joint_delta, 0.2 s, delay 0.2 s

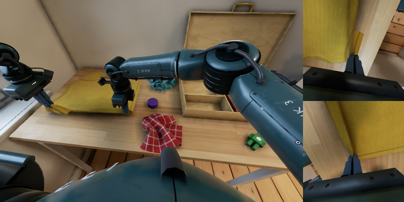R joints 98 -19 -109 62 -72 73 -15, 421 175 776, 0 4 -100, 100 3 0, 3. L joints 119 90 -115 105 -89 93 -73, 363 479 832, 1 -1 -100, -100 -3 -1, 3. Torso joints 246. Base. Head 8 46. Camera 109 11 1175, 69 10 -72, 14 -99 0

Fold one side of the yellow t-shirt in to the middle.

R496510513473505498465497 L477388516376541487478497 E501500
